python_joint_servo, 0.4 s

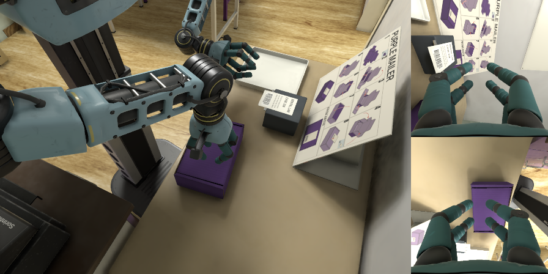R joints 83 27 -105 100 79 -72 -122, 435 -60 1016, 3 1 -100, -95 -30 -3, 20, tips 19 -18 131, 19 18 131, -19 18 131, -19 -18 131. L joints -1 60 -78 118 -74 -86 -59, 347 262 999, 98 19 -11, 10 2 99, 24, tips 19 20 131, 19 -20 131, -19 -20 131, -19 20 131. Torso joints 878. Base. Camera 626 -309 1535, -36 43 -83, 80 59 -5
right.servo_j([1.448, 0.471, -1.829, 1.740, 1.375, -1.263, -2.131])
right.gripper.move(0.020)
right.move_thumb(0.019, -0.018, 0.131)
right.move_index(0.019, 0.018, 0.131)
right.move_middle(-0.019, 0.018, 0.131)
right.move_ring(-0.019, -0.018, 0.131)
left.servo_j([-0.011, 1.043, -1.363, 2.051, -1.292, -1.501, -1.027])
left.gripper.move(0.024)
left.move_thumb(0.019, 0.020, 0.131)
left.move_index(0.019, -0.020, 0.131)
left.move_middle(-0.019, -0.020, 0.131)
left.move_ring(-0.019, 0.020, 0.131)
torso.move(0.878)
base.move(0.000, 0.000, 0.000)

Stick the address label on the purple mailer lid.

right.move_thumb(0.019, -0.019, 0.131)
right.move_middle(-0.019, 0.019, 0.131)
left.servo_j([-0.007, 0.793, -1.380, 1.584, -1.360, -1.449, -0.811])
